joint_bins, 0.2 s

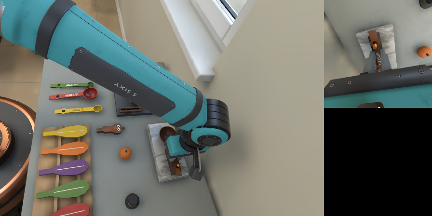R joints 15 17 94 1 68 -112, 788 -188 807, 1 2 -100, -99 -12 -1, 15. Camera 577 -365 1322, 29 55 -78, 96 -12 27

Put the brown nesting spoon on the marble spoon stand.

128 128 128 128 128 128 62
